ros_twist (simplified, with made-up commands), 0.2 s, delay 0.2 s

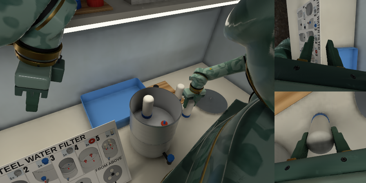R 324 -467 90, 0 0 -100, -47 -88 0, 48. L 416 192 521, 26 33 -91, 88 -46 9, 28. Base. Camera 91 196 784, 51 -51 -69, -68 -73 3

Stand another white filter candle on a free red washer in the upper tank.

right_twist: {linear: {x: 0.000, y: 0.000, z: 0.037}, angular: {x: 0.00, y: 0.00, z: 0.00}}
right_gripper: {position: 0.038}
left_twist: {linear: {x: 0.000, y: 0.000, z: 0.000}, angular: {x: 0.00, y: 0.00, z: 0.00}}
left_gripper: {position: 0.028}
cmd_vel: {linear: {x: 0.000, y: 0.000}, angular: {z: 0.00}}
